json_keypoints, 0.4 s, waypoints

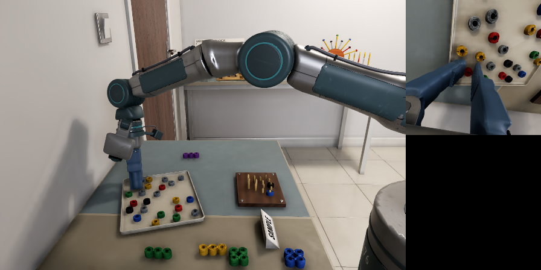R 746 -88 16, -9 24 -97, -32 91 25, 17. Base. Camera 426 544 432, 19 -91 -38, -98 -19 -3
{"arm": {"points": [756.9, -116.2, 131.8, 752.3, -104.8, 11.0, 740.5, -71.1, 20.3]}, "base": [0.0, 0.0, 0.000]}

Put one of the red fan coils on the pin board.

{"arm": {"points": [740.1, -119.2, 158.6, 734.7, -106.3, 38.2, 723.9, -75.5, 46.7]}}
